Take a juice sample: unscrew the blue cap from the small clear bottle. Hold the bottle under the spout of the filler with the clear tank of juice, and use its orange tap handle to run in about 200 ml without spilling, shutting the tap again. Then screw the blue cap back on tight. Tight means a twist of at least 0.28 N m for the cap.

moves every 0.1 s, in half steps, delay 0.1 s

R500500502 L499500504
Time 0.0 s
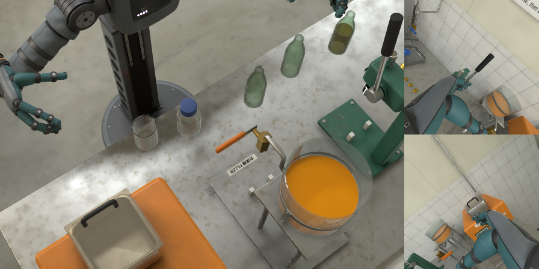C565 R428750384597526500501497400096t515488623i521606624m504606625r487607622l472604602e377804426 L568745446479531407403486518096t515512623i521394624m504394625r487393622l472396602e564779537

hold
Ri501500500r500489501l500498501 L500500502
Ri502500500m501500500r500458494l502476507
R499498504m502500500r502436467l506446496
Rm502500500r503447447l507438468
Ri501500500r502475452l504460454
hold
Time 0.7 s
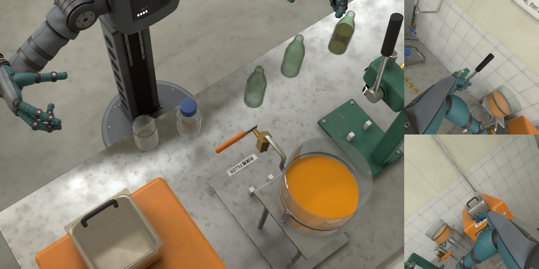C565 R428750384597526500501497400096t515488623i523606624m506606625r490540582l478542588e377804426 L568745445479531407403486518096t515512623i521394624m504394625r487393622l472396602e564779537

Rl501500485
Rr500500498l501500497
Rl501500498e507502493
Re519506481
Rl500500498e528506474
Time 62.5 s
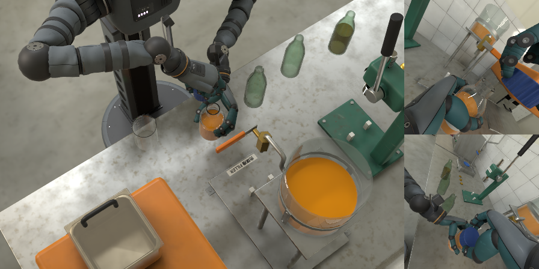C565 R504800420500600500600500500038t515519624i524572625m506573625r490543556l478542551e415743403 L507829411441521422420500560049t515492624i521428625m504426625r488423621l473420609e538828526

L474498524500518500500t501466495r501506499e523482511
L481498519500514500500e519484507
L488498512500510500500
R498500502 L495498507
hold
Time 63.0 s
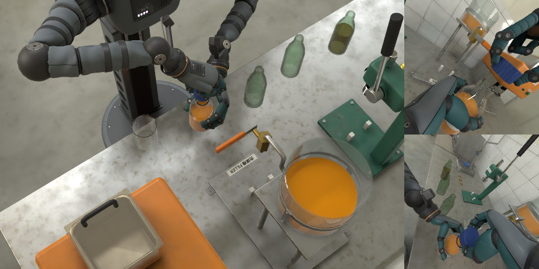C565 R504800420500600500600500500038t515519624i524572625m506573625r490543556l478542551e415743403 L501829416431520431429500570049t515491624i521428625m504426625r488423621l473420609e541825528

hold
hold
hold
hold
hold
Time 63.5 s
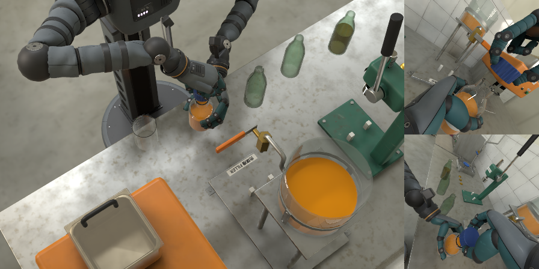C565 R504800420500600500600500500038t515519624i524572625m506573625r490543556l478542551e415743403 L501829416431521431429500570049t515491624i521428625m504426625r488423621l473420609e541825528

R498498500
hold
Rt502533489m500483494
hold
R498502502498500498500
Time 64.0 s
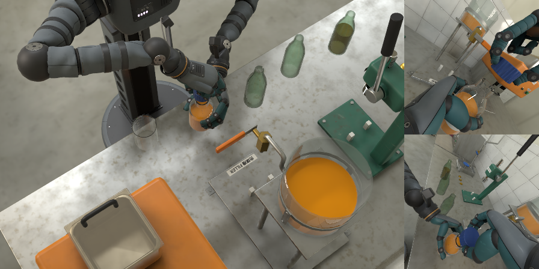C565 R504800420500600500600500500038t515520624i524572625m506573625r490543556l478542551e415743403 L501829416431521431429500570049t515491624i521428625m504426625r488423621l473420609e541825528

R495516503494500489500
R491532507489500480500
R487536508486500474500
R486534510488498474500
R493524509492498485500
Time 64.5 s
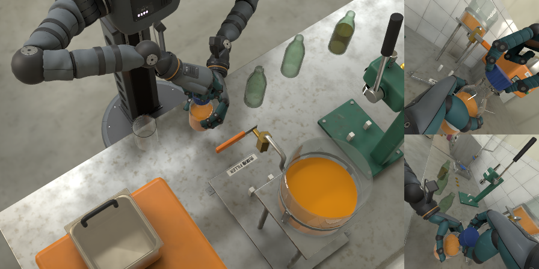C565 R503807420516598492599484501038t515520624i524572625m506573625r490543556l478542551e409749402 L501829416431521431429500570049t515491624i521428625m504426625r488423621l473420609e541825528

R499516504
R504512501
R507510497500500502500e516494500 Lt504466495r500506499l500503500
R509508495503500508500e522484501
R511506494506500515500e532476503
